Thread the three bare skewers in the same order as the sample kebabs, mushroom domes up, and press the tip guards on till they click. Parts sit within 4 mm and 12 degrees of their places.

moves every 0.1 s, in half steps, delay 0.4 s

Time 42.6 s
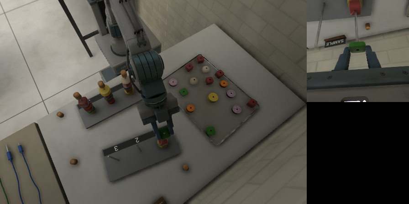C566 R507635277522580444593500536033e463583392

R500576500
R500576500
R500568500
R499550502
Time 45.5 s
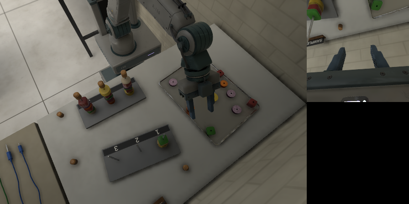C566 R539630293522580444593500536054e475583398

R581558540
R581556540
R582554541
R585550540
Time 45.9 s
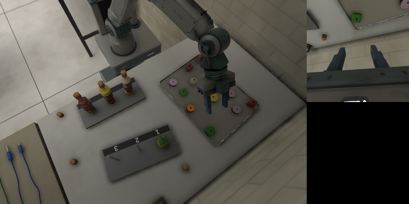C566 R554641301522580444593500536054e484585399

R582540538
R563526531
R542514523
R521504512
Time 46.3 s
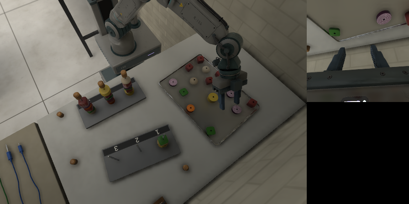C566 R572653309522580444593500536054e495591399

hold
hold
hold
hold
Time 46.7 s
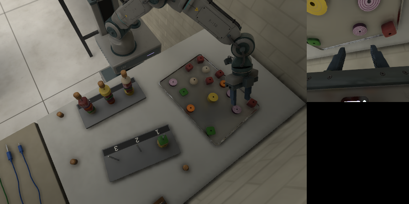C566 R589661317522580444593500536054e505597400

hold
hold
R498500499
hold
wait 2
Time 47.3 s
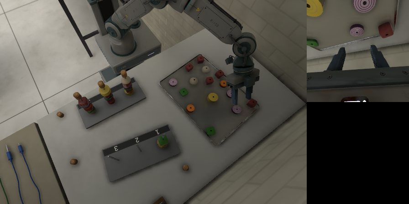C566 R590661318522580444593500536054e505598400

R504512489
R509528480
R511556476
R510570483
R504562489
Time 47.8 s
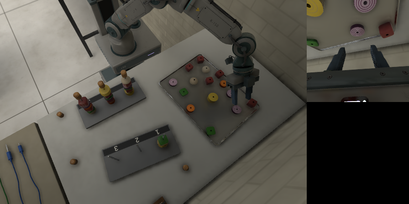C566 R590661317522580444593500536054e505598400

R502540497
R499518502
hold
hold
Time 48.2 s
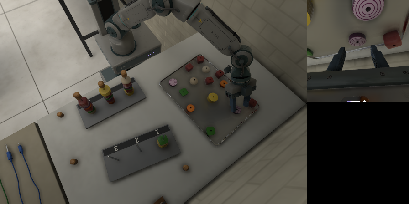C566 R591674313522580444593500536054e509603397

R500498500500500500488
hold
hold
hold
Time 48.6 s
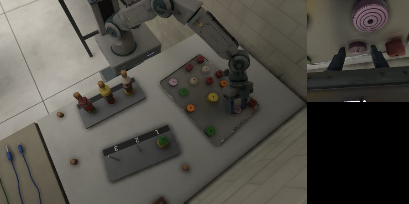C566 R591677313522580444593500536054e511605396

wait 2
R500500500500500500497
hold
R500500500500500500497
hold
R498492499
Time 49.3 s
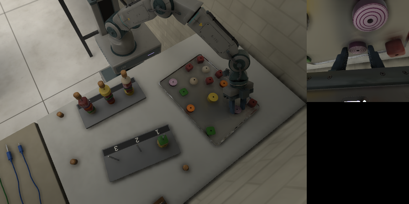C566 R591677313522580444593500536042e511605396

R498476499
R488456493e478484495
R467438486
R443430475
R430434470
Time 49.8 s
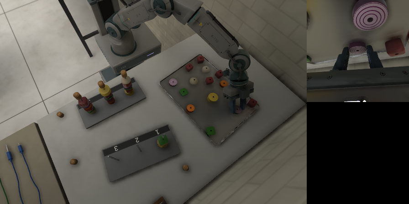C566 R591676313522580444593500536038e510604396

R423442466
R419446464
R417448463
R416450462
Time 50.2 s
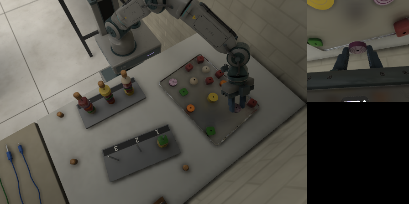C566 R583663309522580444593500536038e503599396

R415452464
R415452464
R416456462
R414460461
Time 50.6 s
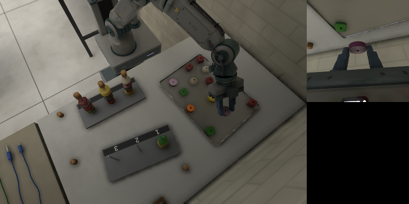C566 R565651301522580444593500536038e491591395

R411460462
R411462462
R412466460
R410472459
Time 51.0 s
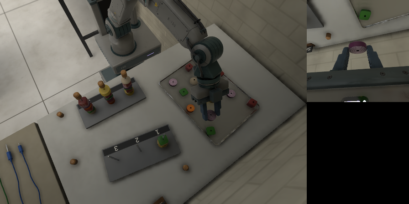C566 R547641294522580444593500536038e480586395

R409476461
R409480461
R423488466
R446496474
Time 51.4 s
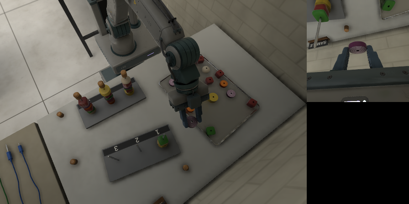C566 R527634285522580444593500536038e471583395

R469500485
hold
hold
R502500501
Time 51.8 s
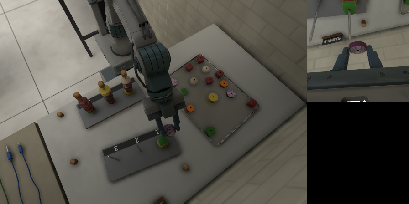C566 R509630278522580444593500536038e463583393

hold
hold
R499512502
R499526502
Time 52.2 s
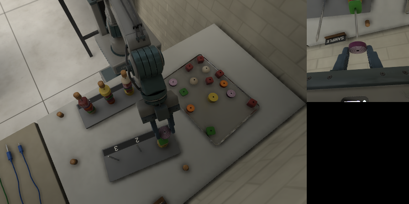C566 R507630276522580444593500536038e462583392

R499528502
R500524500
R500522500
R500528500
R500548500
